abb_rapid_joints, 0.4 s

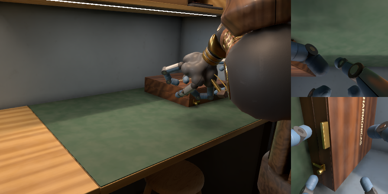R joints -10 -24 28 116 43 -47 8, 560 -347 106, 80 19 -57, 54 -64 54, 139, tips 0 -79 179, 79 0 179, 0 79 179, -76 -5 179. L joints -3 -22 -42 119 -45 -74 5, 431 -20 105, 64 11 -76, -65 60 -46, 15, tips 0 0 179, 34 0 132, 0 -34 132, -34 0 132. Torso joints 528. Base. Camera -223 471 324, 84 -46 -28, -47 -88 3
T_ROB_R: MoveAbsJ [-10.0,-24.3,27.5,115.5,43.0,-46.6,8.2], vmax, fine, tool0;
T_ROB_R: g_MoveTo 138.9;
T_ROB_R: Set_thumb [0.0,-79.3,179.0];
T_ROB_R: Set_index [79.1,-0.2,178.7];
T_ROB_R: Set_middle [-0.1,79.1,178.7];
T_ROB_R: Set_ring [-75.7,-4.7,178.5];
T_ROB_L: MoveAbsJ [-2.9,-22.2,-41.5,118.6,-45.1,-74.4,5.5], vmax, fine, tool0;
T_ROB_L: g_MoveTo 14.8;
T_ROB_L: Set_thumb [0.0,0.0,178.8];
T_ROB_L: Set_index [34.4,0.1,132.1];
T_ROB_L: Set_middle [0.0,-34.5,132.4];
T_ROB_L: Set_ring [-34.2,-0.2,132.3];
Set_torso [528.4];
Set_base [0.0,0.0,0.0];

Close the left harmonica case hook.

T_ROB_R: MoveAbsJ [-7.9,-27.4,20.6,117.9,36.2,-42.1,13.2], vmax, fine, tool0;
T_ROB_R: g_MoveTo 139.0;
T_ROB_R: Set_thumb [0.0,-78.9,178.9];
T_ROB_R: Set_index [79.5,-0.2,178.7];
T_ROB_R: Set_middle [-0.1,79.5,178.7];
T_ROB_R: Set_ring [-79.6,-0.7,178.5];
T_ROB_L: MoveAbsJ [-8.1,-26.2,-34.6,124.4,-44.0,-73.9,2.8], vmax, fine, tool0;
T_ROB_L: g_MoveTo 15.5;
T_ROB_L: Set_thumb [0.0,0.5,178.2];
T_ROB_L: Set_index [34.6,0.2,132.0];
T_ROB_L: Set_middle [0.0,-34.6,132.4];
T_ROB_L: Set_ring [-34.3,-0.3,132.2];
Set_torso [527.5];
Set_base [0.0,-0.1,0.0];
